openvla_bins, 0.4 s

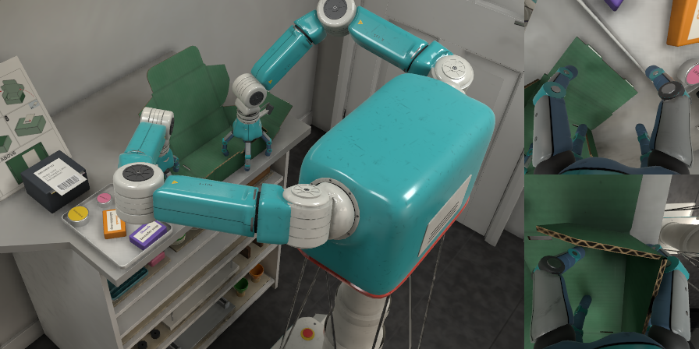R -44 -62 1704, -5 71 71, 6 71 -70, 99, tips 0 -55 123, 59 0 124, 0 58 124, -54 0 123. L -270 18 1567, -13 63 76, -67 51 -54, 118, tips 0 66 123, 66 0 123, 0 -66 123, -65 0 123. Base. Camera 1164, 3 -71 -70

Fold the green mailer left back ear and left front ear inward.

128 128 128 128 128 128 204 128 128 128 128 128 128 128 128 128 128 128 128 163 170 86 114 138 116 237 128 128 128 128 128 128 128 128 128 128 128 128 128 128 128
